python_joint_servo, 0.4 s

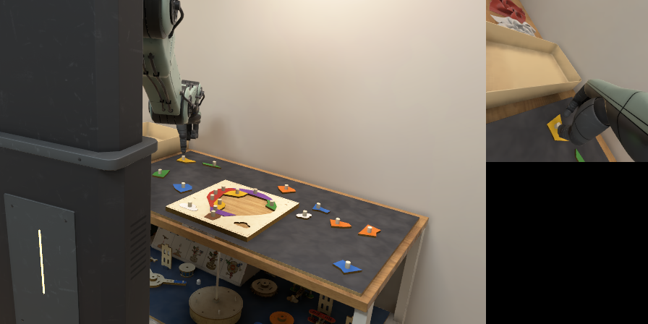R joints -19 47 45 3 -55 -5, 815 285 65, 0 0 -100, 92 40 0, 8, tips 19 37 148, 21 76 150, 8 52 89, -13 48 80. Torso joints 613. Base. Camera -655 -477 579, 89 32 -32, 36 -93 8
arm.servo_j([-0.332, 0.825, 0.783, 0.060, -0.966, -0.093])
arm.gripper.move(0.008)
arm.move_thumb(0.019, 0.037, 0.148)
arm.move_index(0.021, 0.076, 0.150)
arm.move_middle(0.008, 0.052, 0.089)
arm.move_ring(-0.013, 0.048, 0.080)
torso.move(0.613)
base.move(0.000, 0.000, 0.000)

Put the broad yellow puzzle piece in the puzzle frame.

arm.servo_j([-0.333, 0.835, 0.714, 0.063, -0.907, -0.098])
arm.move_index(0.021, 0.075, 0.150)
arm.move_middle(0.007, 0.052, 0.089)
